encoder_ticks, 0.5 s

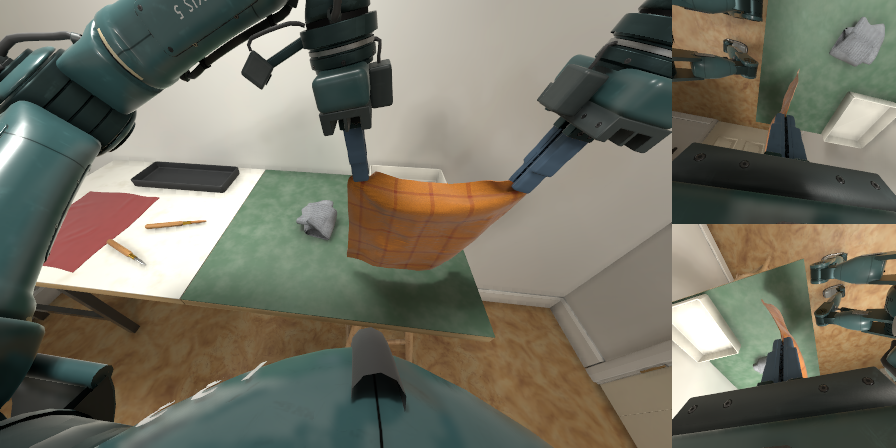R joints 129 54 -99 109 -55 93 -31, 383 -196 1018, 2 20 -98, -100 4 -1, 2. L joints 104 22 -68 100 -70 101 -4, 379 13 1019, 1 -21 -98, 100 1 1, 2. Torso joints 244. Base. Camera 110 11 1176, 71 9 -70, 13 -99 0
3515,2667,918,3290,1417,3109,1699,2,3231,2296,1271,3190,1247,3198,1999,2,244,0,0,2048

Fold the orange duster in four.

3523,2676,927,3292,1432,3124,1677,0,3238,2294,1279,3188,1256,3202,2005,0,245,0,0,2048
